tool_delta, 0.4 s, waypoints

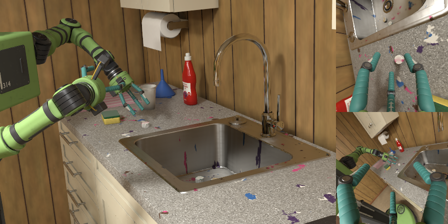R -201 297 1410, 24 7 97, 97 -3 -24, 102. L -138 489 1868, 56 79 -27, -73 31 -61, 63. Camera 1478, -2 27 96, 100 7 0

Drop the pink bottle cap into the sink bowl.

R499501500500500500500 L478501546499500501500
